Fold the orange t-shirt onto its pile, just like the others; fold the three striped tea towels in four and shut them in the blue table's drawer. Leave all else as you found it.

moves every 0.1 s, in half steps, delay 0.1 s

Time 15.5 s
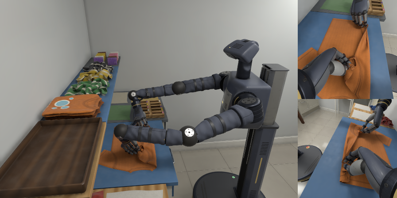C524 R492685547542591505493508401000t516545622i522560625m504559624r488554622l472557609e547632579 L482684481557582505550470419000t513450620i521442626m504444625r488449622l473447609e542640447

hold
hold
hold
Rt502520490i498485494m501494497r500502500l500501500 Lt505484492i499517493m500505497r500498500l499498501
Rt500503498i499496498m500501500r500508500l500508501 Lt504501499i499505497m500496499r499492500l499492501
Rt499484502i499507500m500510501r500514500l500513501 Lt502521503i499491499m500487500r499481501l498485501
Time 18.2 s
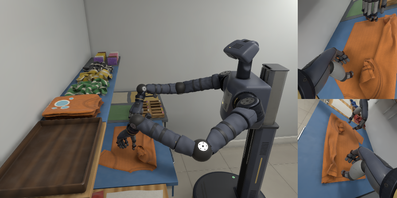C524 R479679546499600500465500406035t515522624i521572625m504572626r488572622l472574609e554643607 L470676479509600502577494436035t515478624i521428625m504428626r487427621l472426609e553645427

R498490500499508508500 L500488498499492508500
R500494500
hold
hold
hold
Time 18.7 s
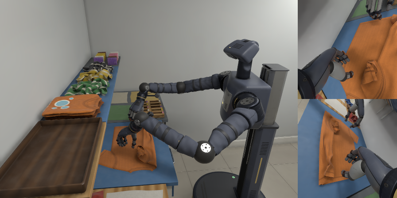C524 R478675546491600500458496409035t515522624i521572625m504572626r488572622l472574609e555644610 L470673478501600500582500443035t515478624i521428625m504428626r487427621l472426609e555645425

R512500500501496504500t500502500m500499500r500497500l500497500 L514500502497506507500t500495500i500505500m500505500r500505500l500505500
R527500502501492508500t500509498i500497499m500497499 L529500504496514511500
R537502504502490510500t500503500i500497500m500497500 L541502506496522515500t500498500i500502500m500501500
R543502503502486512500t500505499i500498500m500498499r500499500 L550506508495526517500t500493498i500503499m500502499r500502500
R543502503502484512500t501511497i500495499m500497499 L552508508495526517500t500500499i500501500m500501500e540504459
